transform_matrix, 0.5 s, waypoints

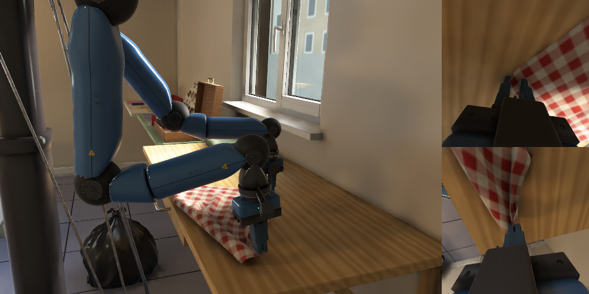R 374 -299 857, 14 0 -99, 99 0 14, 2. L 598 93 814, 1 0 -100, -99 -10 -1, 23. Base. Camera 42 -926 1264, 34 91 -25, 94 -34 2
right matrix: 0.005 0.990 0.142 0.374 1.000 -0.004 -0.004 -0.299 -0.003 0.142 -0.990 0.857; gripper: 0.002
left matrix: 0.104 -0.995 0.008 0.598 -0.995 -0.104 -0.002 0.093 0.002 -0.008 -1.000 0.814; gripper: 0.023
base: 0.000 0.000 0.000

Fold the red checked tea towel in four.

right matrix: 0.005 0.990 0.139 0.375 1.000 -0.004 -0.004 -0.299 -0.003 0.140 -0.990 0.856; gripper: 0.000
left matrix: 0.104 -0.995 0.008 0.597 -0.995 -0.104 -0.002 0.093 0.002 -0.008 -1.000 0.810; gripper: 0.020
